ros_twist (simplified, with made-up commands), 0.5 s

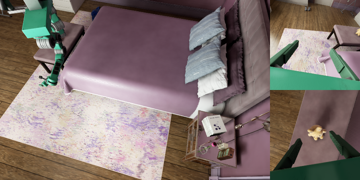R 193 -658 117, 1 -46 -89, -100 -2 0, 92. L 205 352 249, 64 -52 -57, -65 -76 -3, 104. Base. Camera -517 1450 1648, -12 -48 -87, -97 23 0

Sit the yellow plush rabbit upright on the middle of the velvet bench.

finished: true
